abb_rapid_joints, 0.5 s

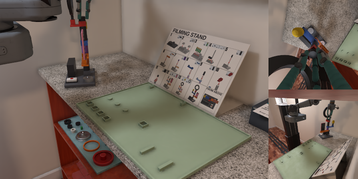R joints 31 -82 65 18 -34 120 127, 486 325 1206, -9 6 -99, 89 -44 -11, 31. Torso joints 973. Camera -2 -810 1386, 52 74 -43, 82 -57 -1
MoveAbsJ [31.2,-81.8,65.2,18.4,-34.5,119.9,126.6], vmax, fine, tool0;
g_MoveTo 30.7;
Set_torso [973.4];

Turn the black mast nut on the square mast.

MoveAbsJ [30.5,-81.1,64.3,19.3,-35.1,120.8,126.2], vmax, fine, tool0;
g_MoveTo 21.3;
